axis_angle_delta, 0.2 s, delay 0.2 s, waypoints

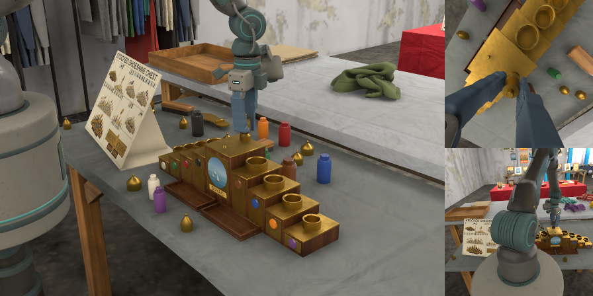R 602 -147 908, -1 0 -100, 81 59 -1, 25. Base. Camera 46 -1201 1340, 39 84 -38, 90 -43 -3

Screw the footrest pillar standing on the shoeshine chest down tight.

position: 0.1 -0.9 -0.3; rotation: 0.00 -0.01 -1.00 56.1; gripper: 0.0
base: 0.0 0.0 0.0
